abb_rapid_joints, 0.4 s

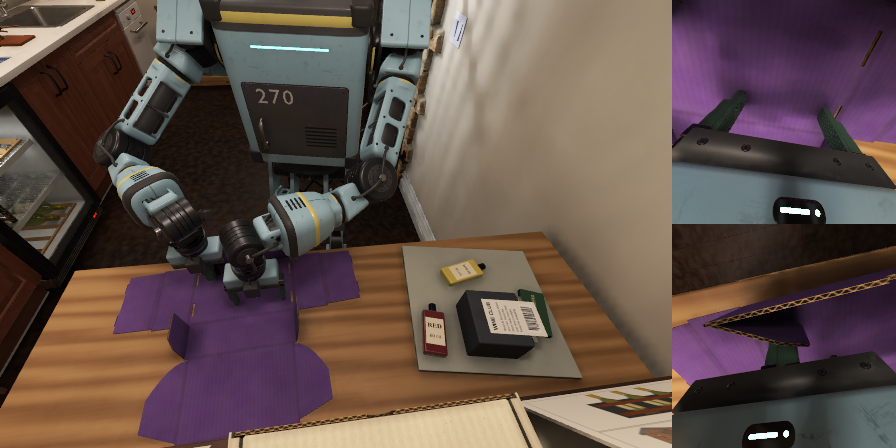R joints 55 34 -61 98 55 -93 39, 429 -183 841, -2 2 -100, -24 97 2, 0. L joints 64 -5 -66 59 45 -91 68, 476 -45 835, 0 0 -100, -22 98 0, 100. Torso joints 504. Base. Camera 819 153 1495, -67 -4 -74, -8 100 2
T_ROB_R: MoveAbsJ [55.0,34.1,-61.3,97.5,55.2,-93.4,38.8], vmax, fine, tool0;
T_ROB_R: g_MoveTo 0.0;
T_ROB_L: MoveAbsJ [64.0,-4.8,-66.0,59.5,45.2,-91.0,68.5], vmax, fine, tool0;
T_ROB_L: g_MoveTo 100.1;
Set_torso [503.9];
Set_base [0.0,0.0,0.0];

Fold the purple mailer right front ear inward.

T_ROB_R: MoveAbsJ [54.8,33.9,-61.9,99.4,54.1,-94.9,40.9], vmax, fine, tool0;
T_ROB_R: g_MoveTo 0.3;
T_ROB_L: MoveAbsJ [63.6,-5.1,-66.4,58.1,45.0,-89.7,67.7], vmax, fine, tool0;
Set_torso [503.1];
